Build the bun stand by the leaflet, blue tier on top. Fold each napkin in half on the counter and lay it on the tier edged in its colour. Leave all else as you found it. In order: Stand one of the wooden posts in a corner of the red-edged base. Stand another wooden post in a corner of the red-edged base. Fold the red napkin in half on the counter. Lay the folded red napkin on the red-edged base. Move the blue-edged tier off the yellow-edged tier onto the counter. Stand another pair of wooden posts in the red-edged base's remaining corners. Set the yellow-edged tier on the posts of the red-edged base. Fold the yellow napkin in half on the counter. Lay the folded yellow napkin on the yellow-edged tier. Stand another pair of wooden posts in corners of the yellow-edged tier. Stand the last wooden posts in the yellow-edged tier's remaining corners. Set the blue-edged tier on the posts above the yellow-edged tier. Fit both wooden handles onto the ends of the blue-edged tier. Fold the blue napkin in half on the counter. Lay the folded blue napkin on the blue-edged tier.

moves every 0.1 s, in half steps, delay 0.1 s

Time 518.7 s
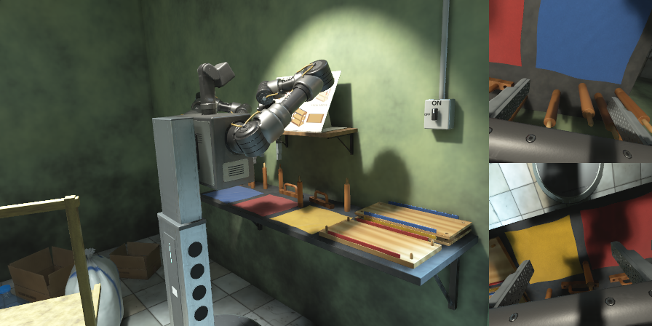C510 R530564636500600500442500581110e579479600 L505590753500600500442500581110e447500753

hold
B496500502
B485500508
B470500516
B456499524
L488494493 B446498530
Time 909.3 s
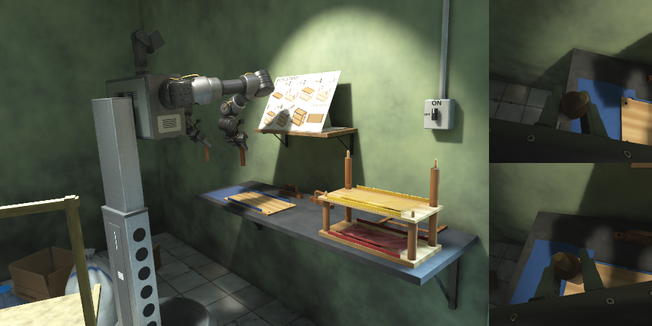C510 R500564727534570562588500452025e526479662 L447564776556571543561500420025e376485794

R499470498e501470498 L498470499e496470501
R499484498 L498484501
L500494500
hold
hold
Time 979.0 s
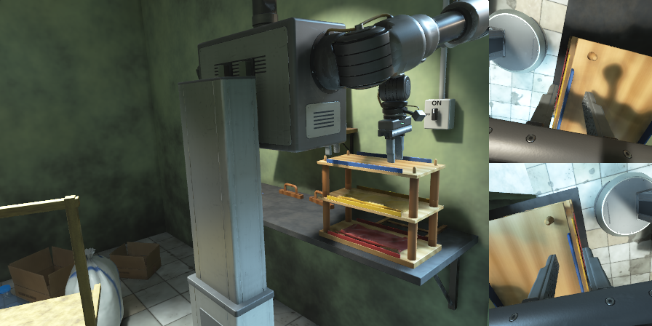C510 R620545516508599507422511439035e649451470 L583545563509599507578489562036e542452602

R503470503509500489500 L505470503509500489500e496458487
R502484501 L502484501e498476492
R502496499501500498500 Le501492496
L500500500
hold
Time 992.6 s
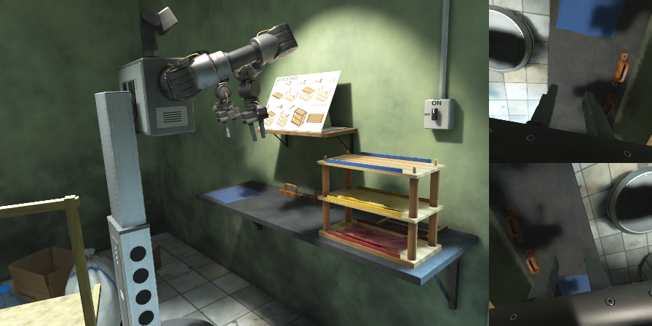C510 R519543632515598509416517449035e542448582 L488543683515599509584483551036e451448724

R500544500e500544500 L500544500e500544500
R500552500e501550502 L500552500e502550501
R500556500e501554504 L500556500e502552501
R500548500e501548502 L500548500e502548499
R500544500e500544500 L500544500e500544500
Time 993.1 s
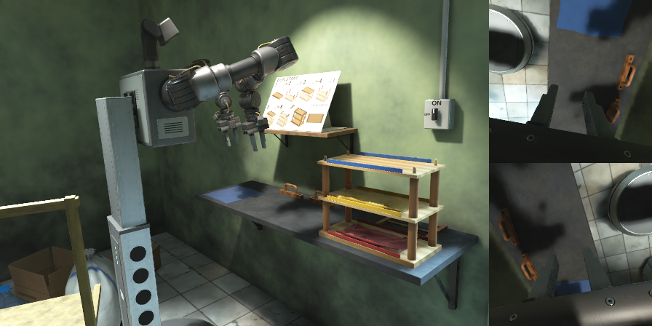C510 R519555632515598509416517449035e542461582 L488555683514599509584483551036e452460724

R498542499e499542498 L499542498e500542500
R498544499e500546500 L499546498e500546500
R500542500e500544500 L500542500e500544500
R500540500e500542500 L500540500e498540501
R500542500e500542500 L500540500e498542501
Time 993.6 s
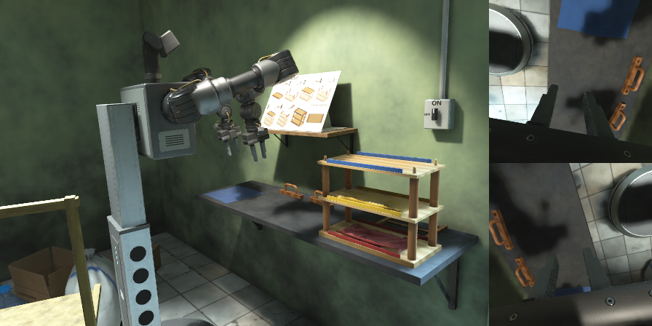C510 R519566632515598509416517449035e542472582 L488566683515599509584483551036e452471724

R500544500e500544500 L498544501e500546500
R500540500e500542500 L498540501e498542501
R500530500e497532497 L500530500e496532499
R500516500 L500516500
hold
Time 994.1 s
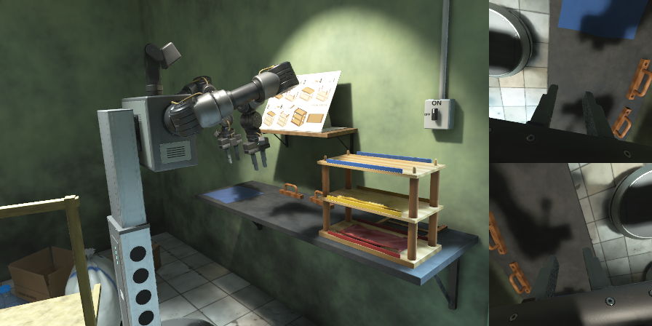C510 R519575632514599509416517449035e542481582 L488575683515599509584483551036e451480724

hold
hold
hold
R515510508501500496500 L514510506503500497500
R530518517504502493500 L531518514506498492500
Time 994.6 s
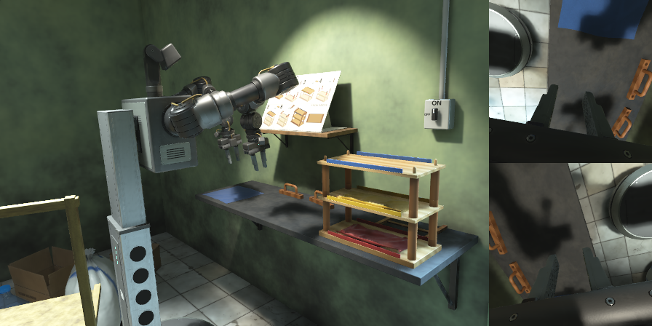C510 R520575633515598510416518449035e542481582 L489575683515598510584482551036e451481724

R549528528509502487500 L552528523509498487500
R564536536510502483500 L564536530510498483500
R573540540511502480500 L572540534512498482500
R572540542511504480500 L572540534512498482500
R572540542511504480500e502538516 L572540534513498480500e522536488
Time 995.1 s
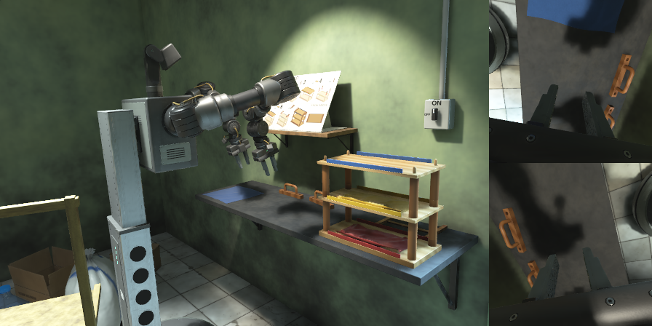C510 R536584642529594517418533453035e543490585 L504584690527594518580467550036e456489722

R571540541511502478500e501536518 L571540532513498480500e521536486
R571538541511502478500 L571538532513498480500
R571538541511504480500 L571538532513498480500
R573540540511504480500 L572538534513498480500
R571540541513502480500 L572538534511498480500
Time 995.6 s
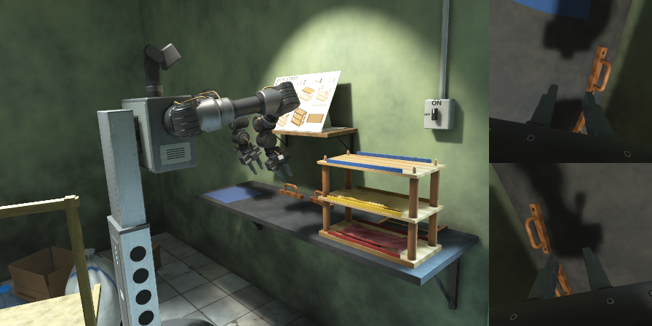C510 R554594652545586523424551459035e544501589 L523594699542586529572449547036e462500718

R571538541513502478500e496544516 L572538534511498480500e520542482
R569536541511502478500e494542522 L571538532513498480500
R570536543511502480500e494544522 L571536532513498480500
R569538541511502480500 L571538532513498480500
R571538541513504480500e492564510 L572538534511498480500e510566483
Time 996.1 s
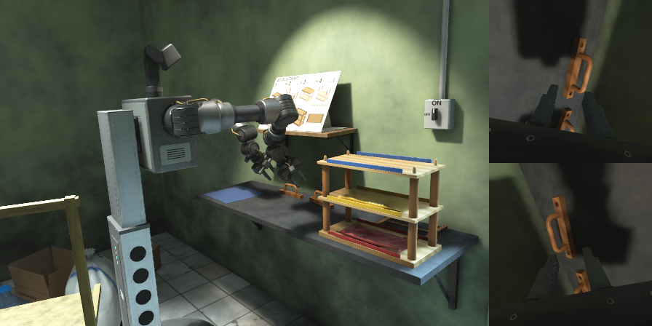C510 R574605663561573530435568466035e542512594 L542605708555573540561432541036e466512713

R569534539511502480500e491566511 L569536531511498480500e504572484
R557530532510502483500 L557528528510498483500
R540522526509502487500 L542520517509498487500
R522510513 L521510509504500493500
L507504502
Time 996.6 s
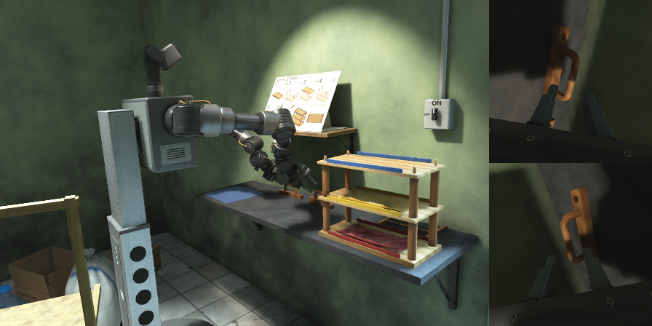C510 R585610669569565533441576472035e540524596 L553611713561565545553424538036e468524708

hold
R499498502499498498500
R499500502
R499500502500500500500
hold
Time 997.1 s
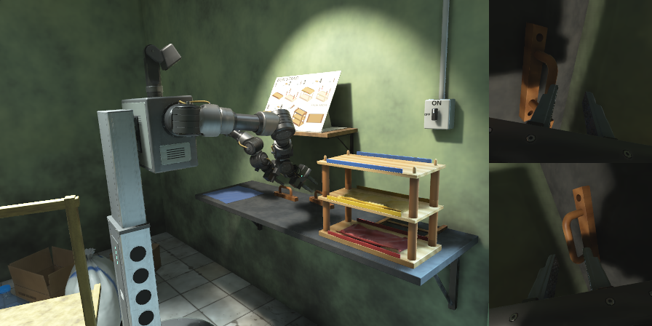C510 R585610670569564533442577472035e540524597 L553611713562565545553424538036e468524708

R500500500
R502504501 L497502497
R507506502e499512498 L496506493
R512510505e499520496 L492512488
R516514506e497524497 L491514482
R517516508 L488516480500502500500
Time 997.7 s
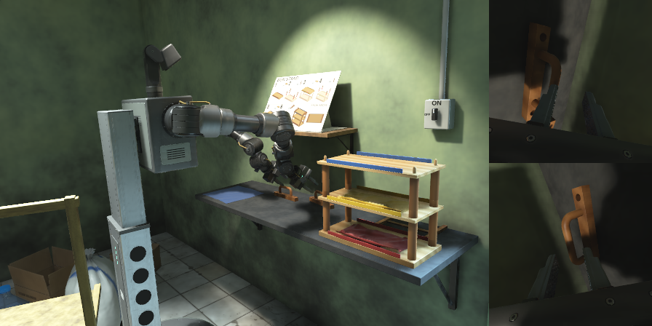C510 R587612670569565533442576472035e539527596 L552612712562565545552424538036e468526708

R517516508 L491516482
R517516508 L492516488
R517514508 L500516492
R515516508 L506516500e496522499
R517514508 L512514507e496524499
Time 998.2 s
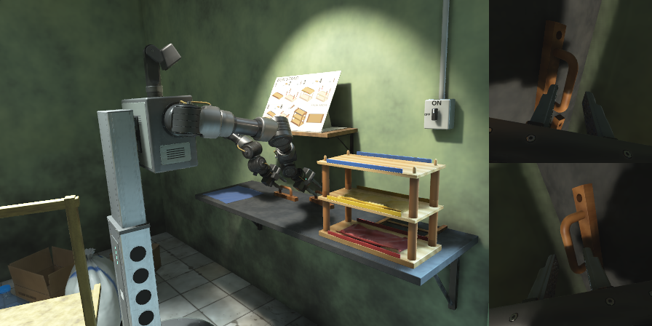C510 R591616672569565533442576472035e537532599 L551616708562565544553424537036e468529707

R517514508 L514514513e496522499
R517514508 L515514510e500522492
R515516508 L515514510e498520492
R515514508 L515514508e499516490
R512512505 L511512509e500512492
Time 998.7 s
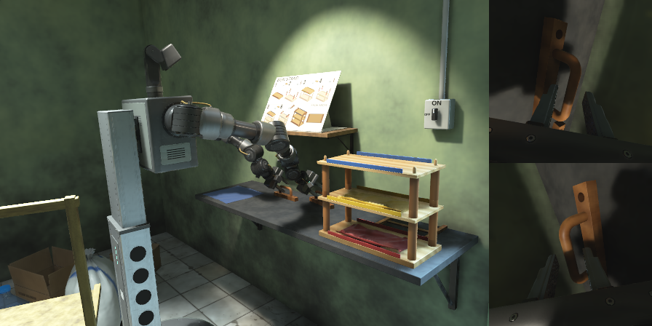C510 R595620675569565533442576472035e533537603 L555620711562565544553424537036e467535705

R508508506 L508510506e502508491
hold
R502502499
hold
hold
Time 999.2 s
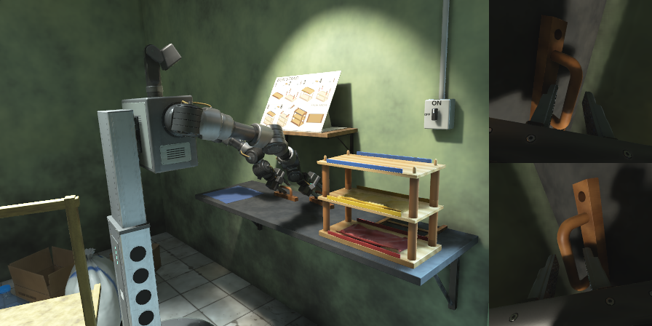C510 R597622675569564533442576472035e532539604 L556622712562565544553424537036e468536704

hold
R500500500500500500491 L500500500500500500490
R500498500
hold
hold
hold
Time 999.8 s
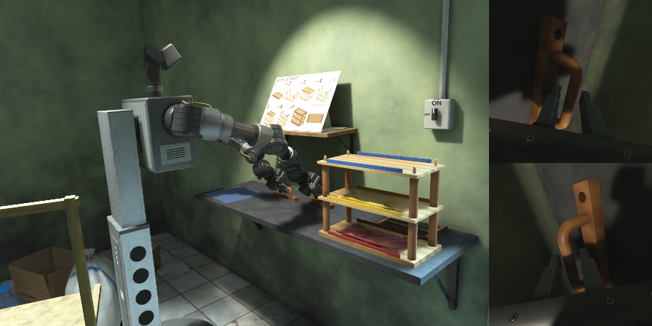C510 R597621675569564533442576472026e532539604 L556622712562565544553424537026e468536704

hold
R500500500500500500492 L500498500500500500492
hold
hold
hold
R500500500500500500482 L500500500500500500482
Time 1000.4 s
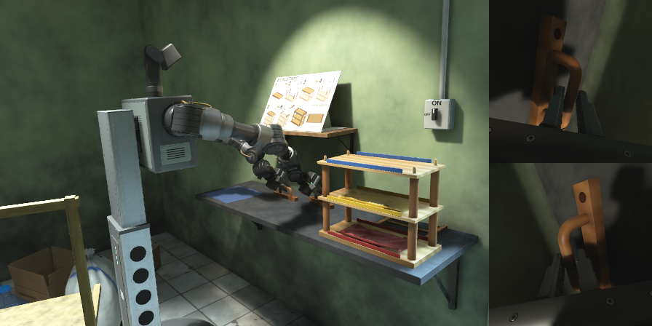C510 R597621675569564533442576472018e532539604 L556621712562565544553424537018e468536704

hold
hold
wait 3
R498494499 L498496499
R497488497 L497490497
R495480497 L495482497
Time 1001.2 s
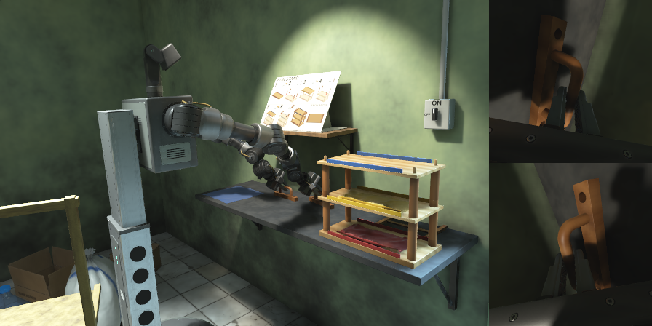C510 R597621675569564533442576472013e532538603 L556621712562565544553424537013e468535704

R493476496 L493476496
R483474490 L486474495
R472478483 L478476494
R460480474 L466482491
R448484469 L459484486
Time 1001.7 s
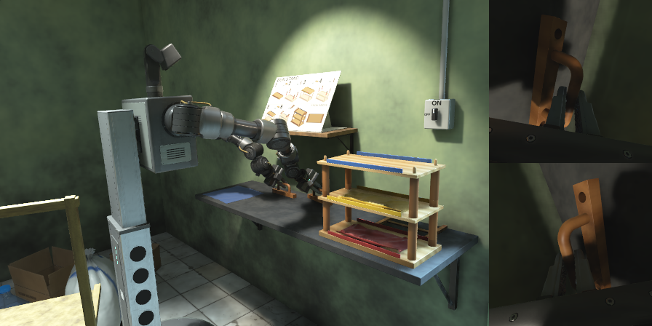C510 R593616673569564534442577472013e538531598 L552616710562565544553424537013e466531709

R442484464 L456482485
R440484465 L455484486e488482526
R440486465 L455486486
R442486464 L455486487
R442486464 L457484487
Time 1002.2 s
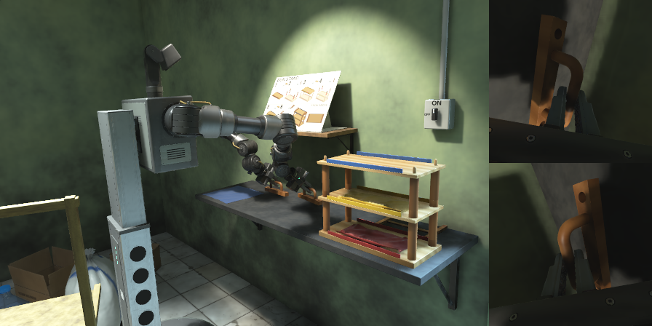C510 R578612664569564534442576472013e543527588 L541612707563565544553424537013e463527716

R443484466e511496478 L457484487500502500500
R447482467500494500500e510488476 L457480487500508500500
R453478472500486500500e515476471 L459478488500514500500
R462474475500476500500 L462474490500524500500
R467470480500468500500 L464470491500530500500
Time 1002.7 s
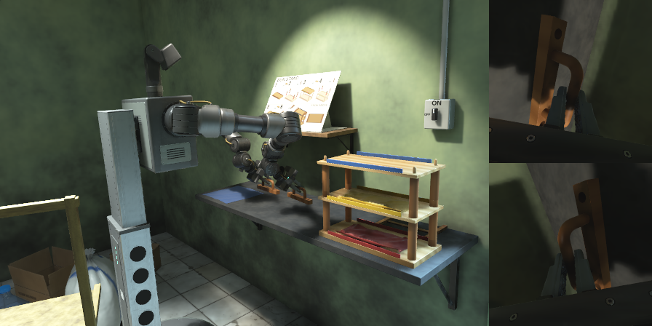C510 R564606655565564540445577467013e547523581 L530606703567564538556424532013e457522724

R469468479500464500500e524458429 L464466491500534500500
R467466480500462500500e521470418 L464466489500536500500e442462560
R467466480500462500500e517484410 L464466489500536500500e430480563
R468466482500462500500e512492409 L464466489500536500500e424492562
R468466482500462500500e508490415 L462466492500536500500e419498560
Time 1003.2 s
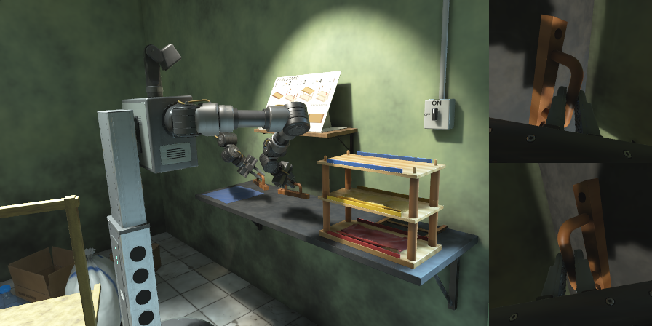C510 R557599650552565556457576452013e551516561 L521599701574565519563424516013e443514738

R467466480500462500500e504492416 L462466492499536498500e417502554
R467466480502462501500e500498417 L462466490499536498500e422496547
R467466480502462501500e497496422 L464466489499536498500
R467464478502462499500 L464464489498536501500
R467464478500462500500 L462466490498536501500
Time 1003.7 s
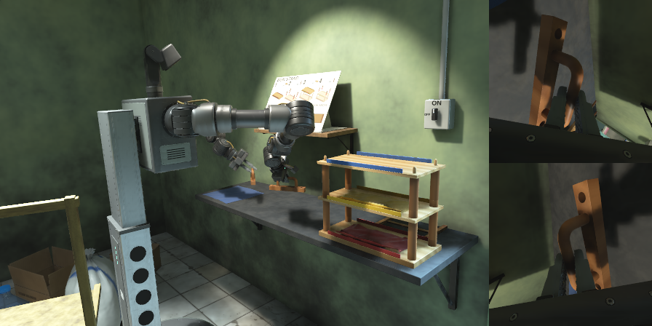C510 R548590645530564570474577441013e551514542 L512590699577564495564423496013e424511749

R466466476500462500500 L460466490500536500500e435490526
R466468476500464500500 L460466490500536500500e434496522
R465468477500464500500 L458468491500536500500e443492518
R466466476500464500500 L460466490500536500500e450480514
R466466476500462500500 L460466490500536500500e453472511
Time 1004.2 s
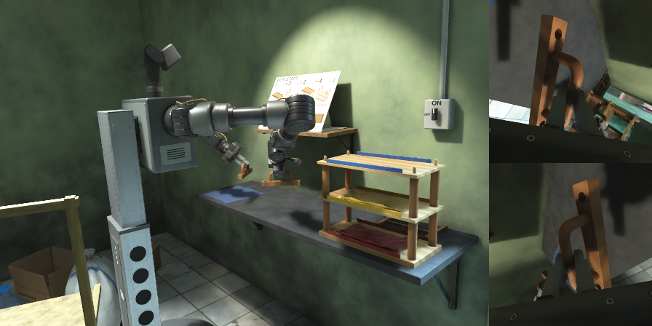C510 R540582640507564576495577436013e549508530 L502582696571564472560424476013e409508754

R466468474501462502500 L460466490498534501500e460472507
R465470472499462502500 L456470491498534501500
R468462476500464500500 L459464493500536500500
R466464474500464500500 L456466491500536500500
R466466474500462500500 L459466493500536500500
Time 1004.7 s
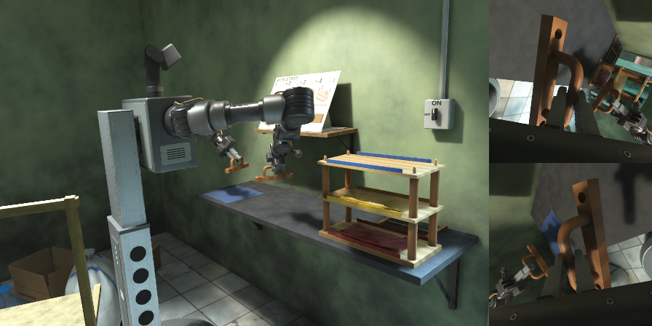C510 R531573633482564574515577438013e546502523 L491573694559564451549423459013e399502756

R468466474500462500500e493472491 L459466493500534500500
R470468473500464500500e494470493 L459468493500534500500
R473474476500472500500 L465474493500528500500
R479480483498478501500 L474480497500522500500
R490488492 L487488497
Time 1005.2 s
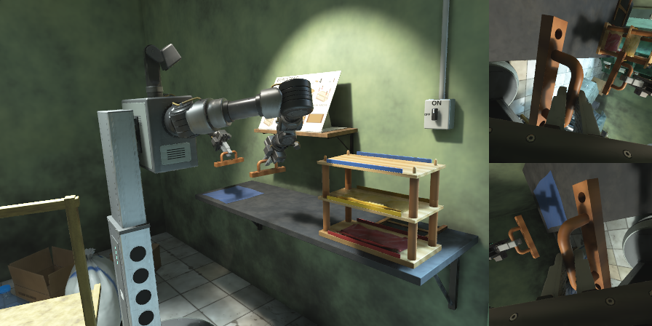C510 R523566626461564566533577445013e545496521 L481566692544564437536423447013e394497756

R498496499500496500500
hold
L500500500
hold
R499496498 L498496501
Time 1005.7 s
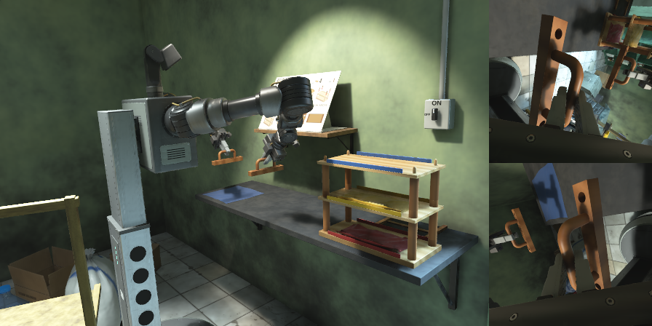C510 R523565626459564565535577446013e545496521 L480565692542564436535423446013e394497755

R499486498e500486500 L500488500e504482499
R500472500e501472502 L500472500e504466499
R500460500e501458504 L500458500500502500500e504454499
R499450498e500452500 L498450499e500452500
R498438501e498446499 L500438500e498446499
